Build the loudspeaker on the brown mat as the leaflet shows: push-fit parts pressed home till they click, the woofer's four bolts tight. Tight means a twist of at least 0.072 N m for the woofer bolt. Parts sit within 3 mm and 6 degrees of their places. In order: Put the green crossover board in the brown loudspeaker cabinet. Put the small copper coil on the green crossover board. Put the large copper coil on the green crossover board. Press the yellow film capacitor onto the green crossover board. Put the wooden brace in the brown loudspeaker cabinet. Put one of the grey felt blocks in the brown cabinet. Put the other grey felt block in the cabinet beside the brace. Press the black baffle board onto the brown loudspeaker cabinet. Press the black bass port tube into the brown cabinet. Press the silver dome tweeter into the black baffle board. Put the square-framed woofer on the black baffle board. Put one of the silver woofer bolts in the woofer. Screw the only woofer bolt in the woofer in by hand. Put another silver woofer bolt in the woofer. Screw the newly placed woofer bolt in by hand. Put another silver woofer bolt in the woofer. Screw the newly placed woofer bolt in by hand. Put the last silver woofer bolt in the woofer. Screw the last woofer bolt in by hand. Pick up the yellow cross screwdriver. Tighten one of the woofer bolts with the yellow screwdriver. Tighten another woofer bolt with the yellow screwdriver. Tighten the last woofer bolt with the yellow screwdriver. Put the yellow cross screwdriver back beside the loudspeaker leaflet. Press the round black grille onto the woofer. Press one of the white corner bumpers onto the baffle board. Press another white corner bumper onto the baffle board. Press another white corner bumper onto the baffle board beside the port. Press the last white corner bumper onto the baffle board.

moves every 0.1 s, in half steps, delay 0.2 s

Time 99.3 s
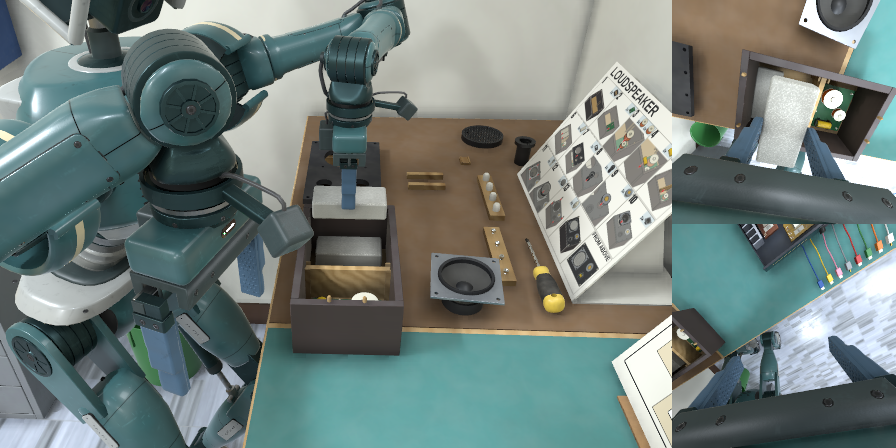C534 R478586336500600500464500407110e415565312 L506619442500600500499500400054e522571515

L500518500
hold
hold
hold
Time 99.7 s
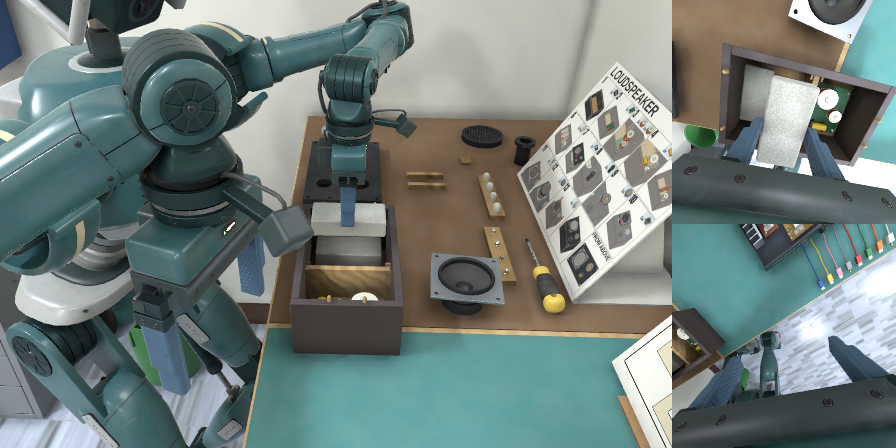C534 R478586336500600500464500407110e415565312 L506624441500600499499499400054e522573514

L502520504500498500500
L503544505
L500564504
L500572504
L499562503
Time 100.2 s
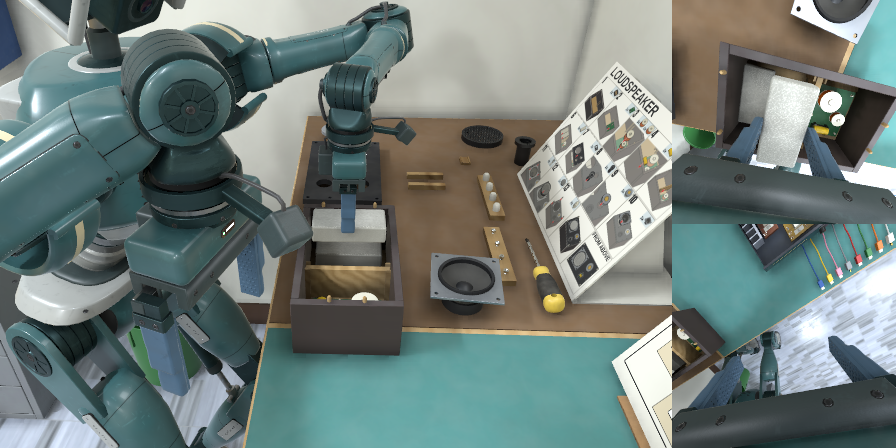C534 R478586336500600500464500407110e415565312 L506630442500600499500499400054e523577515

L501542502
L500522500
hold
hold
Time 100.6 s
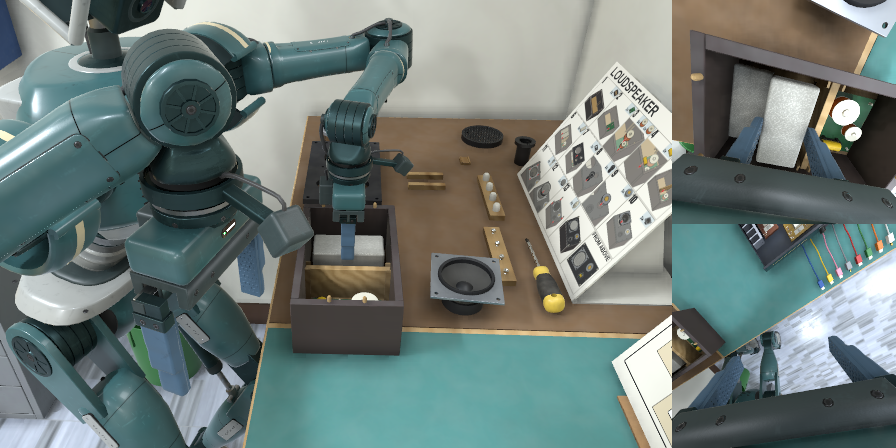C534 R478586336500600500464500407110e415565312 L506642442500600499500499400054e523583515

hold
L500500500
L500502500
L500504500
L501504497
L500504496
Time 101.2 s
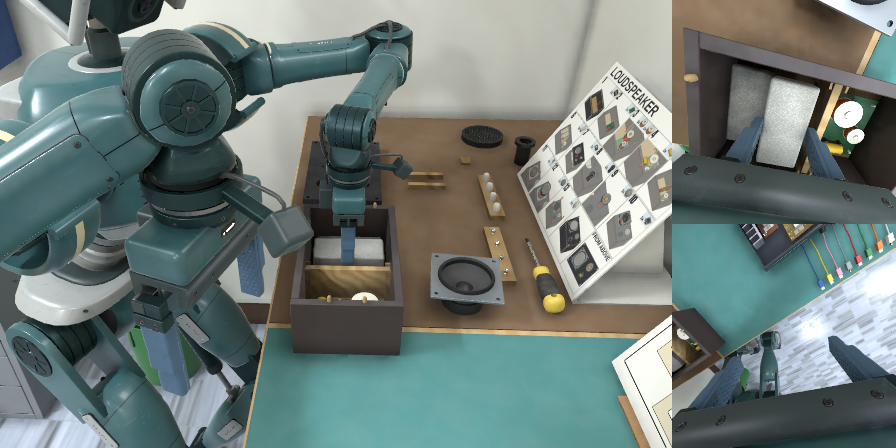C534 R478586336500600500464500407110e415565312 L506642442500600499500499400054e523583515

hold
L499504498
L499506498
L500508500
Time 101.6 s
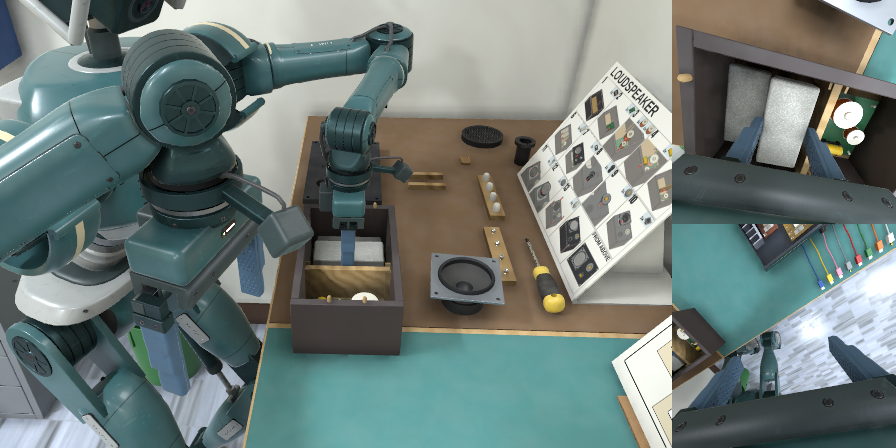C534 R478586336500600500464500407110e415565312 L506643441500600499500499400054e524583515

L500508500
L500508500
L500508500499500498500
L500508500
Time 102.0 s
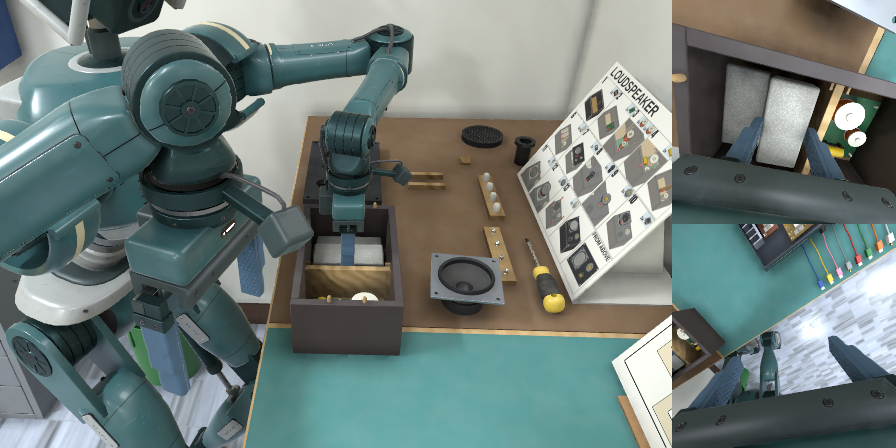C534 R478586336500600500464500407110e415565312 L506645441500600499500499400054e524584514

L500508500
L500510500
L500510500
L500508500
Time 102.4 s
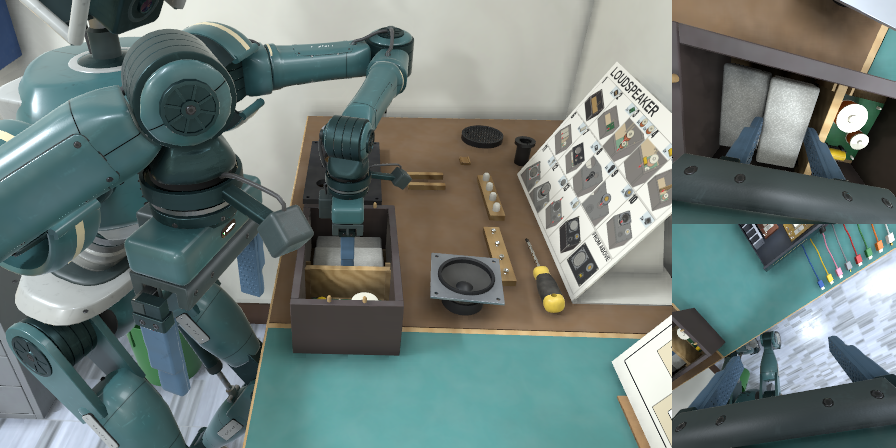C534 R478586336500600500464500407110e415565312 L506647441500600499500499400054e524585514

L500508500
L500508500
L500508500
L500506500
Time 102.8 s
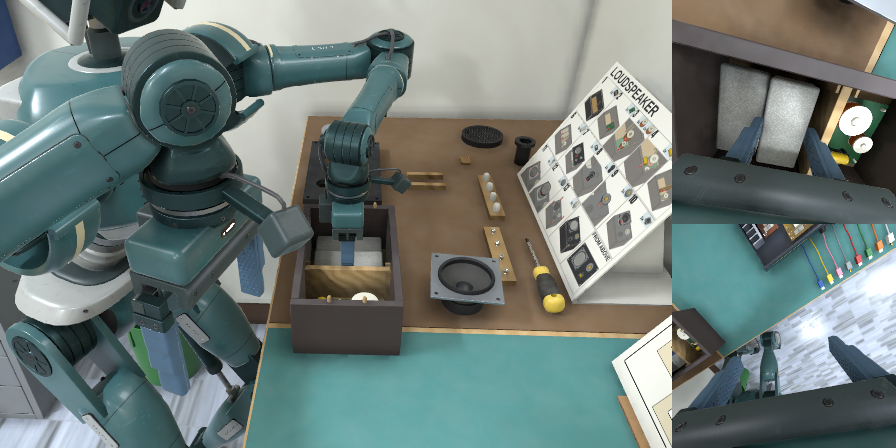C534 R478586336500600500464500407110e415565312 L506649441501600499500499400054e524586514

hold
hold
L500502500500500500515
L501502502498500501504
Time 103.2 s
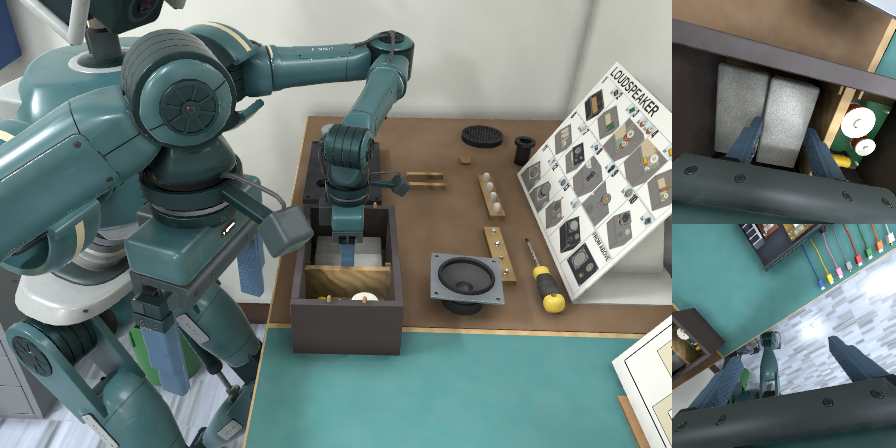C534 R478586336500600500464500407110e415565312 L506650441501600499500499400054e524587514

hold
hold
hold
hold
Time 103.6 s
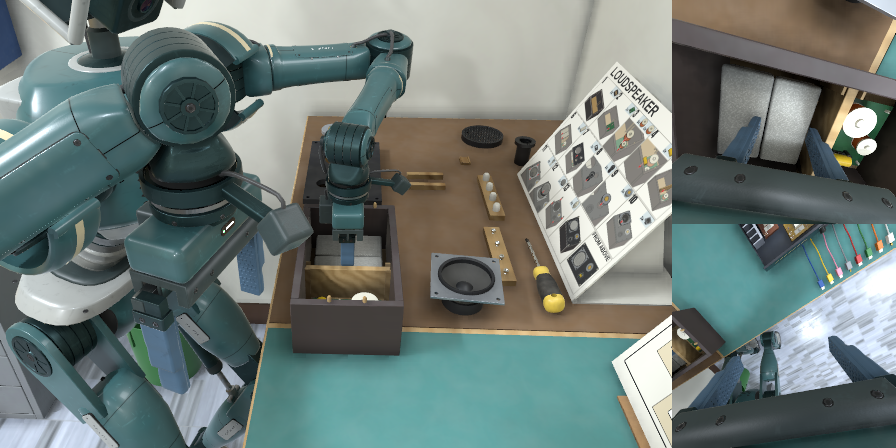C534 R478586336500600500464500407110e415565312 L506649442500600499500499400059e524586515

L500498500
L499488498e498488501
L499482498
L500488500500500500500
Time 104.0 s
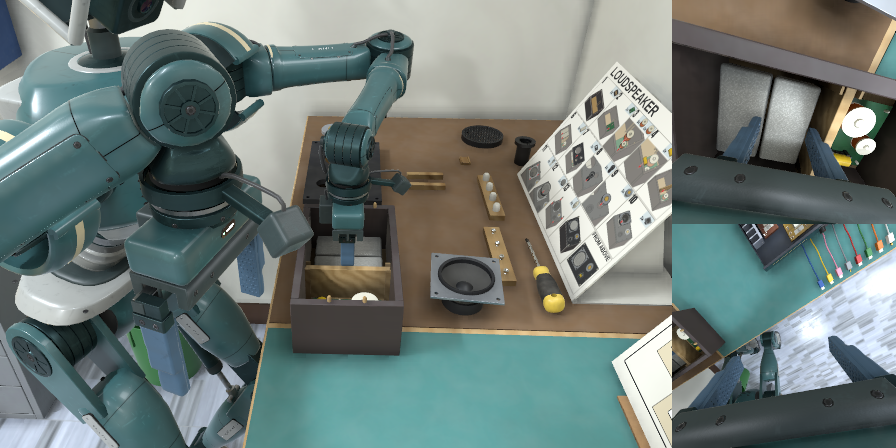C534 R478586336499600500464500407110e415565312 L506648442500600498500498400058e524585515

hold
hold
L500472500
L501440502
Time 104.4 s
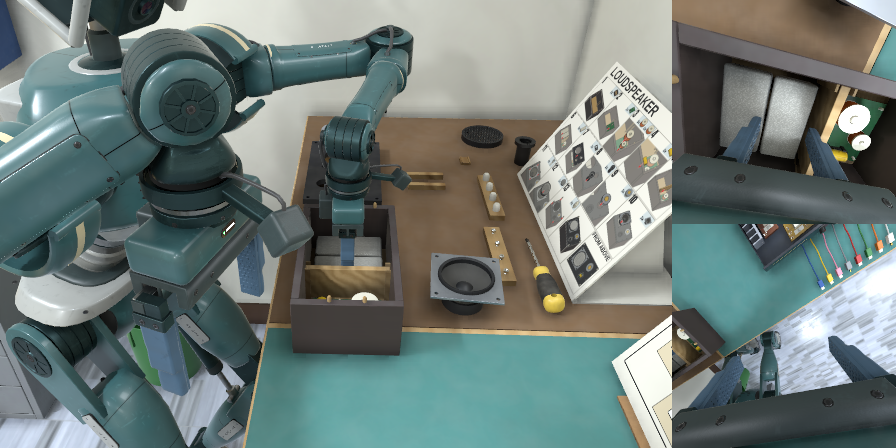C534 R478586336500600500464500407110e415565312 L506647442500600498500498400058e523584515

L503420507
L505418520500498500500
L515444550500494500500
L524476584500492500512
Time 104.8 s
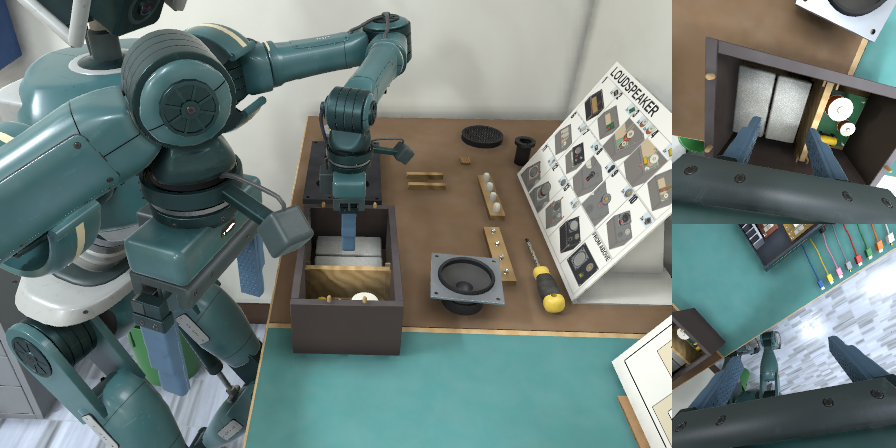C534 R478586336500600500464500407110e415565312 L507629445501600498501498400058e522577518

L528496602503492501500e448506606
L529502608503490501500
L524502608502490499500
L519504611500490500500
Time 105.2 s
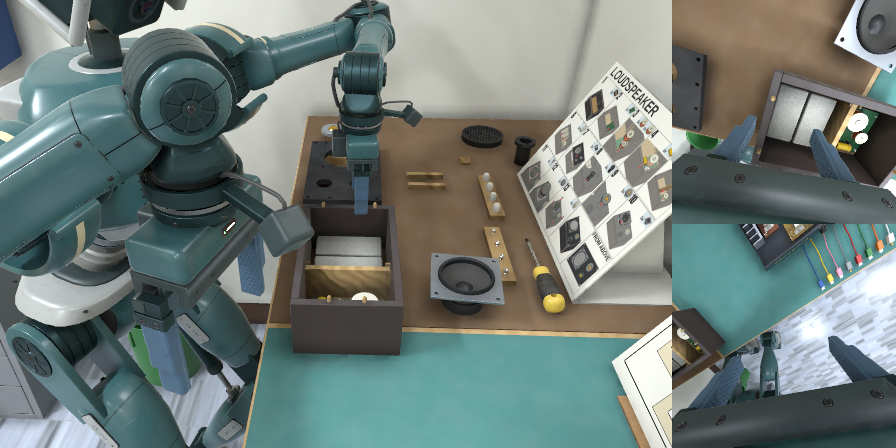C534 R478586336500600500464500407110e415565312 L512628464500600499507499400070e511578539

L512502609500490500500
L507502609502490499500
L498502609503490501500
L489502609503490501500
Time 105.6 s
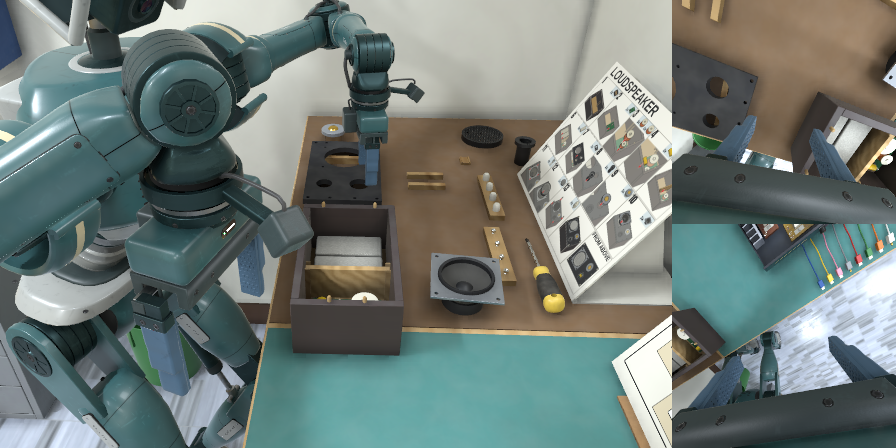C534 R478586336500600500464500407110e415565312 L514629488501600498515498401070e490584559

L483502610502490499500
L480502609502490499500e381528534
L480506604503490501500e393528521
L482512594502492499500e405524509
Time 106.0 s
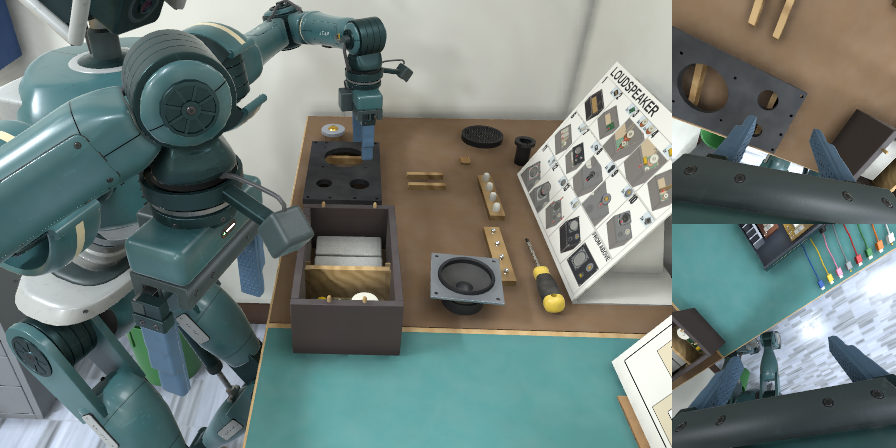C534 R478586336500600500464500407110e415565312 L510629515500600499523499403070e464589569

L489528561502494499500
L495538522
L499526503
L500508500
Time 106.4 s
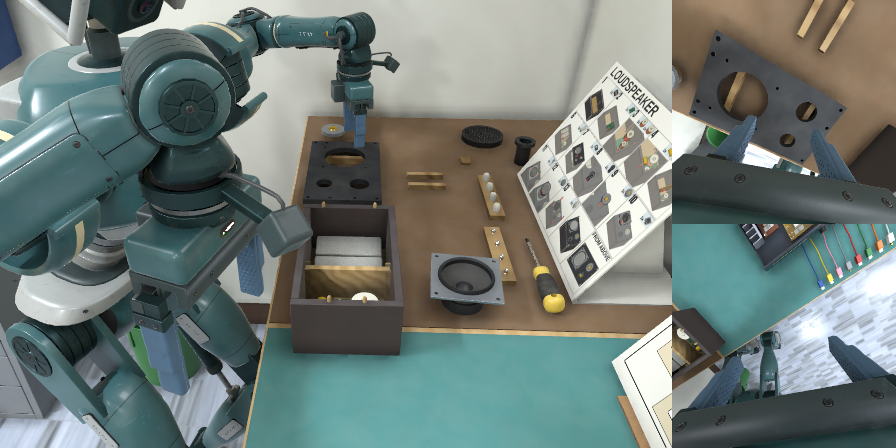C534 R478586336500600500464500407110e415565312 L508635525501600499527499404070e449592571

hold
hold
L502528499
L502558499499500503500
L500572500e496496502
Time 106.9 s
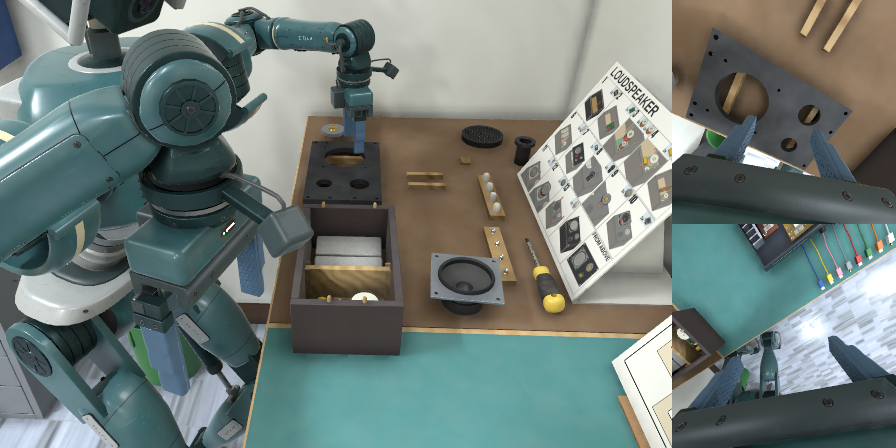C534 R478586336500600500464500407110e415565312 L508638525501600500527499404070e449592571

L501572502500502500500
L501560502
L500544500
L500524500
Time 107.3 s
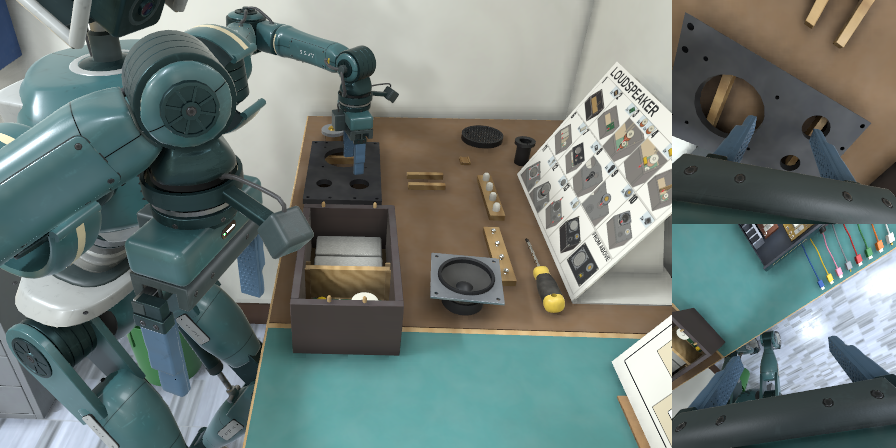C534 R478586336499600500464500407110e416565313 L508652526499600499526500403070e449591571

hold
hold
hold
L500500500500500500460
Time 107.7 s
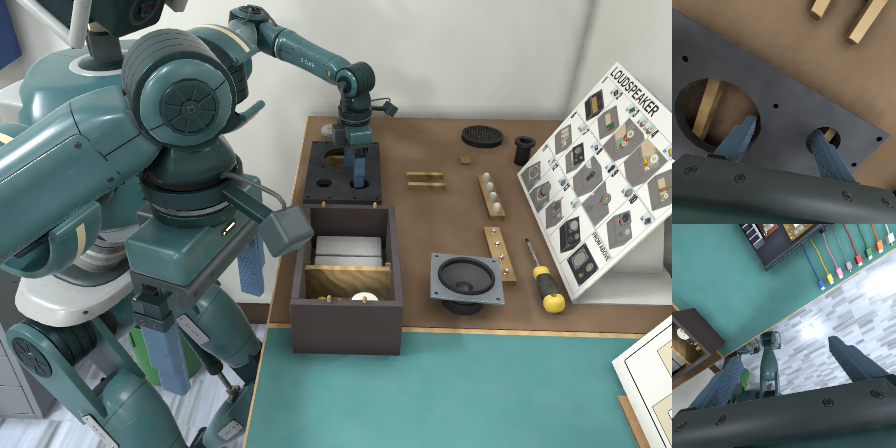C534 R478586336500600500464500407110e416565312 L508656526500600499526500403070e450590571

L500500500500500500460
L500500500500500500460
L500500500500500500460
L500500500500500500490
L500500500500500500490
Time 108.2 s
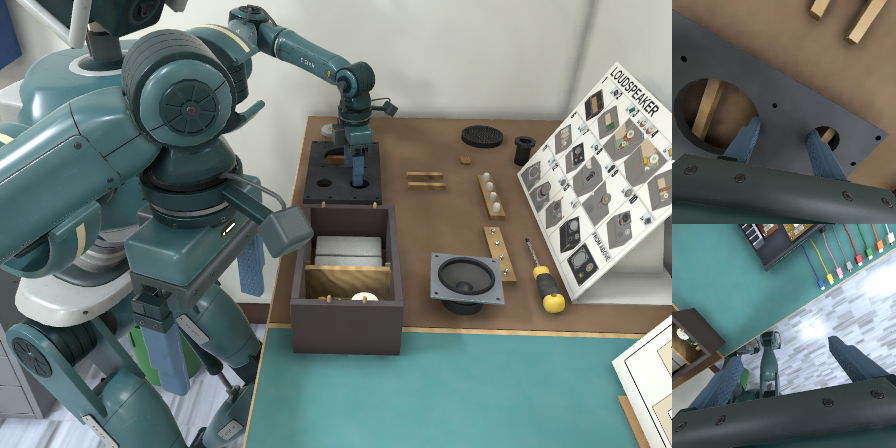C534 R478586336500600500464500407110e416565312 L508656526500600499526499403057e450590571

L500500500500500500490
hold
L500486500e496506500
L500460500e493510499
L500430500e494506501
L500408500e502508499
L501402493
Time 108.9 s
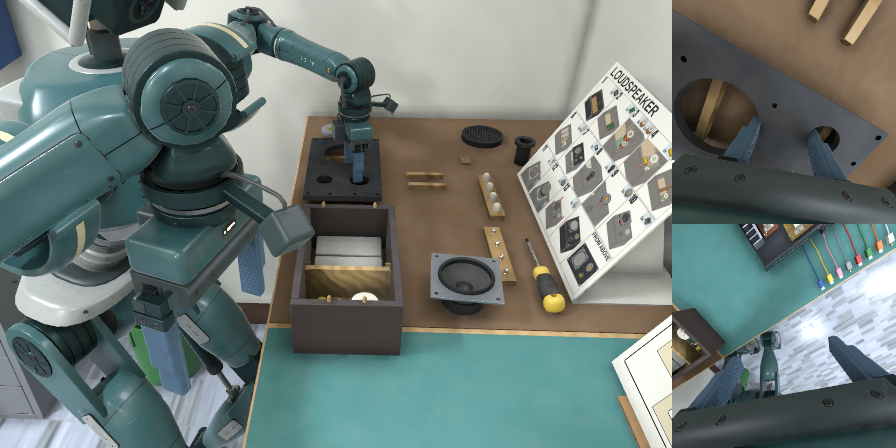C534 R478586337500600500464500407110e415565312 L508650526500600499526499403057e448591571

L504410480
L506434460
L511458433
L513480414
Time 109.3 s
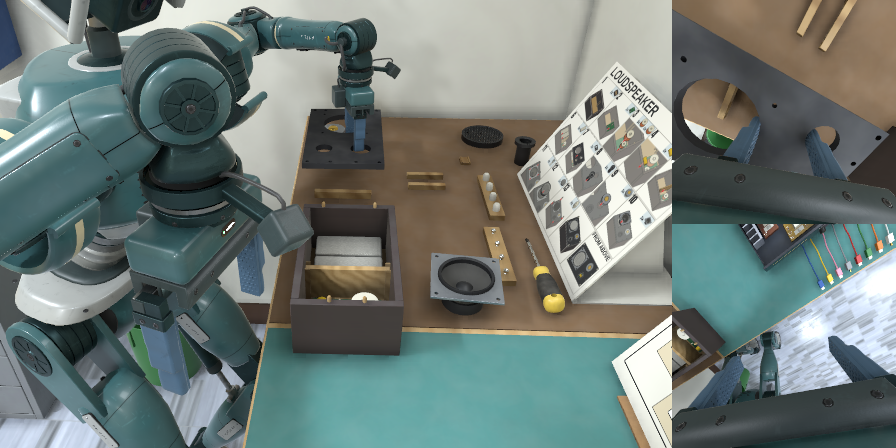C534 R478586336500600500464500407110e415565312 L509631523500600499526499403057e455591571

L513492401
L513496397500498500500
L510498394
L504498395
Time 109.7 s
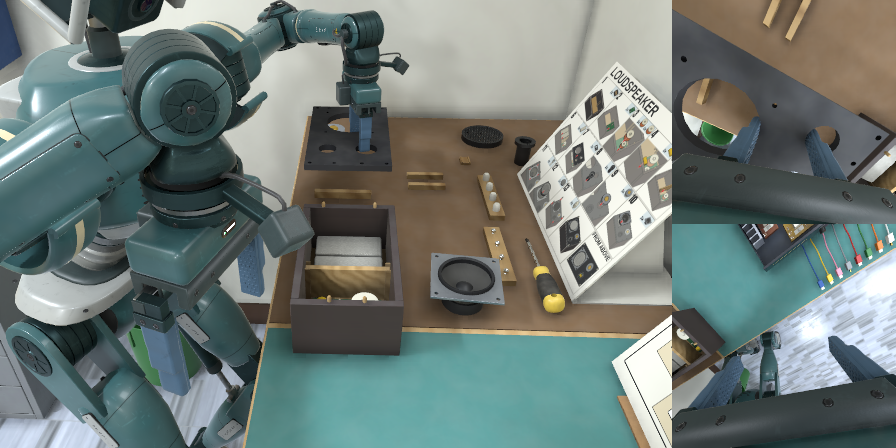C534 R478586336500600500464500407110e415564312 L512627503500600500526500403057e477586566

L497498395
L492498398498500501500e592474428
L485498397
L478498397
